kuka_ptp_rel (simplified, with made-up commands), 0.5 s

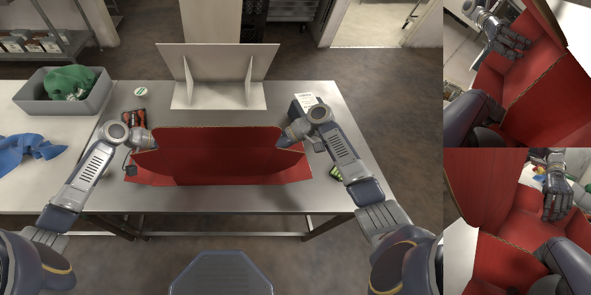R joints 44 43 -61 71 89 -95 -66, 434 -135 21, -29 21 -93, 6 98 20, 0, tips 17 45 121, 21 57 127, 4 56 127, -12 87 122, -28 94 107. L joints 62 41 -77 88 84 -67 -76, 482 136 21, 23 -21 -95, -12 96 -24, 0, tips 15 -40 124, 21 -53 126, 4 -54 125, -13 -55 122, -27 -58 109. Torso joints 515. Base. Head 0 55. Camera 104 0 605, 57 0 -82, 0 -100 0

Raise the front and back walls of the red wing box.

R: PTP_REL {A1 -0.76, A2 1.03, A3 -1.19, A4 -1.89, A5 1.42, A6 0.42, A7 -0.06}
R: SET_middle({middle_x -0.4, middle_y 2.1, middle_z 1.5})
L: PTP_REL {A1 -0.60, A2 5.12, A3 2.52, A4 4.38, A5 2.53, A6 -2.61, A7 6.35}
L: GRIP(27.9)
L: SET_thumb({thumb_x -0.8, thumb_y 19.1, thumb_z 0.4})
L: SET_index({index_x -0.5, index_y -21.7, index_z 0.2})
L: SET_middle({middle_x -0.1, middle_y -17.0, middle_z 0.2})
L: SET_ring({ring_x -0.8, ring_y -18.0, ring_z 0.3})
L: SET_little({little_x -1.7, little_y -16.0, little_z 0.2})
SET_torso({t1 -1.5})
